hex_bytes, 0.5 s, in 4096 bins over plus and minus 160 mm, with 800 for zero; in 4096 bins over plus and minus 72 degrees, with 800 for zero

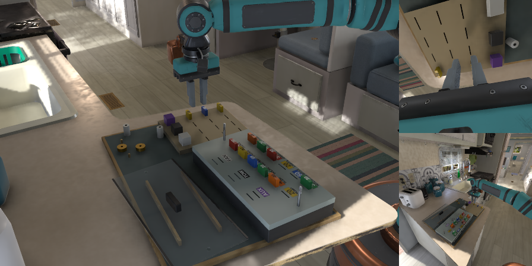R -18 512 1023, 1 100 0, -91 1 -42, 21. Camera 608, -1 51 86, 100 3 0

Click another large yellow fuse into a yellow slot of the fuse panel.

6D383B933800800800CE8
